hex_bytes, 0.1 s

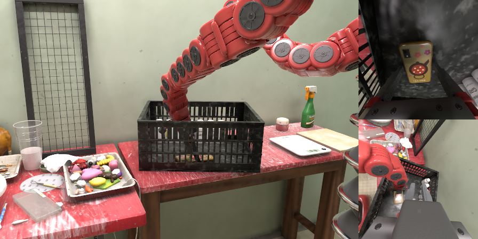R 51 108 1145, -61 77 17, -10 -29 95, 18. L 61 466 1110, 31 94 10, -31 0 95, 80. Camera 484, 0 27 96, 100 -1 0

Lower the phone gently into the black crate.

800800800800800800C667EA811778800800800000
